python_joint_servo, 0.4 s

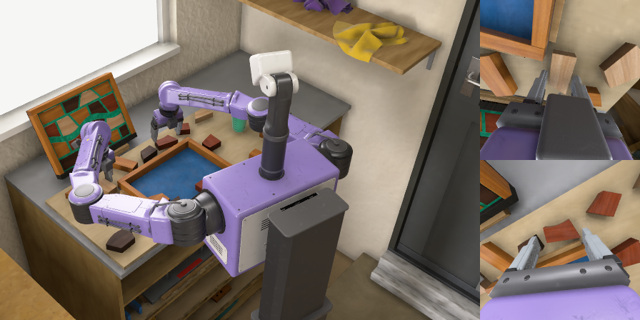R joints 90 -5 77 32 -61 -87 -115, 688 -21 75, 22 0 -97, -3 -100 0, 83. L joints 79 42 96 73 -65 -104 -96, 601 269 41, 0 1 -100, -33 94 1, 49. Torso joints 754. Base. Camera -858 768 1457, 61 -45 -65, -55 -83 5
right.servo_j([1.575, -0.084, 1.335, 0.561, -1.070, -1.511, -2.011])
right.gripper.move(0.083)
left.servo_j([1.375, 0.729, 1.675, 1.282, -1.135, -1.823, -1.682])
left.gripper.move(0.049)
torso.move(0.754)
base.move(0.000, 0.000, 0.000)

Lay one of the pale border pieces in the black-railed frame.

right.servo_j([1.574, -0.085, 1.336, 0.560, -1.070, -1.510, -2.011])
left.servo_j([1.374, 0.728, 1.674, 1.280, -1.135, -1.820, -1.685])
left.gripper.move(0.043)
base.move(0.000, 0.000, 0.001)
